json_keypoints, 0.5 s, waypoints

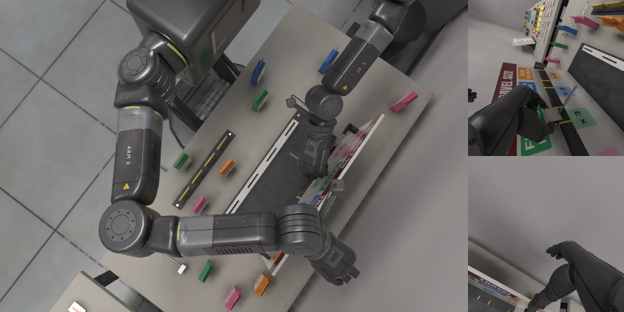R 540 -290 471, 0 0 -100, 100 0 0, 96, tips 15 -12 123, 21 106 124, 4 106 125, -13 107 122, -28 104 102. L 458 -120 259, 59 -1 -80, -1 100 -1, 11, tips 16 -28 124, 16 -65 125, 7 -44 63, -10 -42 56, -22 -42 51. Base. Camera 325 -340 1302, -8 11 -99, 81 59 0
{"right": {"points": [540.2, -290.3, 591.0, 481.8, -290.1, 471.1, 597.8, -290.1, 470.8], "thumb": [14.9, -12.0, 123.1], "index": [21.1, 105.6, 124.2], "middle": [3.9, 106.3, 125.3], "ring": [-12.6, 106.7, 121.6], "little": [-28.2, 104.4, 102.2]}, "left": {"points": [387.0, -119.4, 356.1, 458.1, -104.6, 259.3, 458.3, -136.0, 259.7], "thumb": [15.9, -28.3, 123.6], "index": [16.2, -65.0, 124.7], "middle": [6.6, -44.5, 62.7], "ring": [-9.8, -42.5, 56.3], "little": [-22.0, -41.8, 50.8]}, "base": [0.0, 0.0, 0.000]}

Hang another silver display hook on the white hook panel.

{"right": {"points": [540.3, -290.6, 590.9, 482.0, -290.5, 471.0, 598.0, -290.4, 470.7]}, "left": {"points": [385.9, -120.1, 346.8, 457.6, -109.8, 250.6, 457.7, -129.8, 250.6], "thumb": [17.3, -41.2, 119.9], "index": [17.7, -52.0, 120.9], "middle": [6.7, -44.6, 62.8], "ring": [-10.0, -41.7, 57.2], "little": [-21.2, -40.7, 52.0]}, "base": [0.1, 0.1, 0.000]}
